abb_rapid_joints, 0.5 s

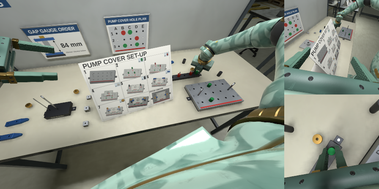R joints -64 118 22 73 -97 43 61, 468 -624 889, 18 -29 -94, -86 -51 -1, 18. L joints 72 48 -48 106 -84 75 -63, 469 89 1199, 5 -90 -44, -100 -1 -9, 110. Torso joints 362. Base. Camera 124 -33 1389, 53 -26 -80, -44 -90 0
T_ROB_R: MoveAbsJ [-64.2,118.0,22.0,73.2,-96.9,43.3,60.8], vmax, fine, tool0;
T_ROB_R: g_MoveTo 18.5;
T_ROB_L: MoveAbsJ [71.6,47.5,-47.8,106.5,-84.5,74.7,-63.2], vmax, fine, tool0;
T_ROB_L: g_MoveTo 110.0;
Set_torso [361.7];
Set_base [0.0,0.0,0.0];

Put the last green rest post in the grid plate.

T_ROB_R: MoveAbsJ [-42.6,109.9,10.2,85.5,-107.8,51.3,61.2], vmax, fine, tool0;
T_ROB_R: g_MoveTo 0.5;
T_ROB_L: MoveAbsJ [71.6,47.5,-47.8,106.6,-84.5,74.7,-63.1], vmax, fine, tool0;
Set_base [-0.1,0.0,0.0];
